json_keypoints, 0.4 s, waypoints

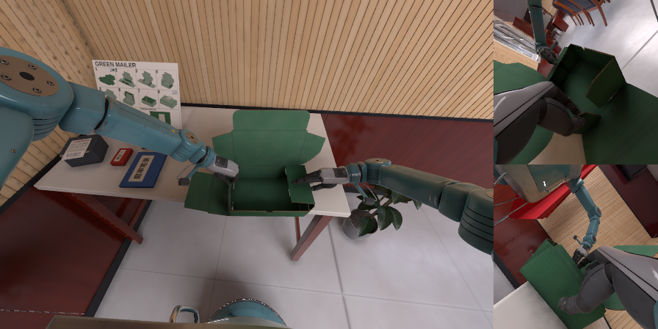R 506 -178 843, 10 65 -75, -15 76 64, 45, tips 15 11 124, 14 99 124, 6 44 74. L 523 85 838, 23 0 -97, -2 100 0, 0, tips 17 -41 123, 19 -53 124, 7 -45 62. Base. Head 3 49. Camera 146 4 1358, 66 3 -75, 5 -100 0
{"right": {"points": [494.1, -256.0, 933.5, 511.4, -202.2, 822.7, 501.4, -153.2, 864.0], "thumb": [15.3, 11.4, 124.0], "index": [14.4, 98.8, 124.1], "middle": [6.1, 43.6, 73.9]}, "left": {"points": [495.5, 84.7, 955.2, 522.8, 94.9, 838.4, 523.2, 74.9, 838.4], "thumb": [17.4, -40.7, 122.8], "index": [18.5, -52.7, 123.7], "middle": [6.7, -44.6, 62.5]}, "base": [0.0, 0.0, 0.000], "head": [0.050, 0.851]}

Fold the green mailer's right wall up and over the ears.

{"right": {"points": [495.3, -263.7, 927.3, 511.2, -206.3, 820.2, 503.8, -168.3, 850.9], "thumb": [15.2, 11.5, 124.0], "index": [16.3, 78.5, 125.6], "middle": [6.1, 43.6, 73.7]}, "left": {"points": [497.0, 85.2, 953.0, 524.2, 95.9, 836.2, 524.6, 75.9, 836.2], "thumb": [22.0, -56.8, 116.0], "index": [20.1, -35.4, 115.2], "middle": [6.6, -44.6, 62.4]}, "base": [0.2, -0.5, 0.000], "head": [0.049, 0.850]}
